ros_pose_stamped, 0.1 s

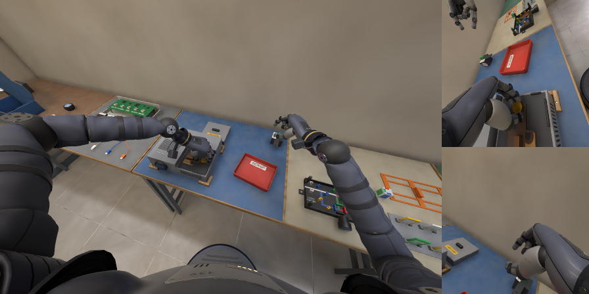R 574 -186 223, 49 41 -77, 84 2 55, 16, tips 15 25 125, 15 68 126, 6 44 75, -10 40 66, -22 39 59. L 499 113 83, 0 0 -100, -19 98 0, 17, tips 14 -31 124, 24 -63 125, 6 -63 124, -10 -42 56, -22 -41 51. Base. Head 4 50. Camera 126 6 630, 64 5 -77, 7 -100 0
right_pose: {position: {x: 0.5738, y: -0.1856, z: 0.2228}, orientation: {x: 0.612, y: 0.714, z: 0.337, w: 0.054}}
right_gripper: {position: 0.0160}
right_thumb: {thumb_x: 0.0152, thumb_y: 0.0247, thumb_z: 0.1246}
right_index: {index_x: 0.0154, index_y: 0.0677, index_z: 0.1256}
right_middle: {middle_x: 0.0060, middle_y: 0.0437, middle_z: 0.0746}
right_ring: {ring_x: -0.0098, ring_y: 0.0402, ring_z: 0.0662}
right_little: {little_x: -0.0216, little_y: 0.0392, little_z: 0.0593}
left_pose: {position: {x: 0.4985, y: 0.1130, z: 0.0825}, orientation: {x: 0.095, y: -0.995, z: -0.002, w: 0.001}}
left_gripper: {position: 0.0168}
left_thumb: {thumb_x: 0.0136, thumb_y: -0.0310, thumb_z: 0.1240}
left_index: {index_x: 0.0238, index_y: -0.0629, index_z: 0.1252}
left_middle: {middle_x: 0.0056, middle_y: -0.0627, middle_z: 0.1242}
left_ring: {ring_x: -0.0101, ring_y: -0.0418, ring_z: 0.0565}
left_little: {little_x: -0.0218, little_y: -0.0413, little_z: 0.0513}
base: {forward: 0.0000, left: 0.0000, turn_left: 0.000}
head: {pan: 0.073, tilt: 0.877}

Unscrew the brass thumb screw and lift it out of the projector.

right_pose: {position: {x: 0.5740, y: -0.1856, z: 0.2227}, orientation: {x: 0.612, y: 0.714, z: 0.337, w: 0.054}}
right_thumb: {thumb_x: 0.0153, thumb_y: 0.0245, thumb_z: 0.1246}
right_index: {index_x: 0.0155, index_y: 0.0680, index_z: 0.1256}
right_middle: {middle_x: 0.0060, middle_y: 0.0436, middle_z: 0.0746}
right_ring: {ring_x: -0.0098, ring_y: 0.0402, ring_z: 0.0664}
right_little: {little_x: -0.0214, little_y: 0.0392, little_z: 0.0593}
left_pose: {position: {x: 0.4986, y: 0.1129, z: 0.0825}, orientation: {x: 0.209, y: -0.978, z: -0.001, w: -0.001}}
left_gripper: {position: 0.0019}
left_thumb: {thumb_x: 0.0166, thumb_y: -0.0410, thumb_z: 0.1210}
left_index: {index_x: 0.0226, index_y: -0.0569, index_z: 0.1234}
left_middle: {middle_x: 0.0056, middle_y: -0.0602, middle_z: 0.1232}
left_ring: {ring_x: -0.0107, ring_y: -0.0423, ring_z: 0.0558}
left_little: {little_x: -0.0214, little_y: -0.0412, little_z: 0.0512}
base: {forward: 0.0001, left: 0.0000, turn_left: 0.000}
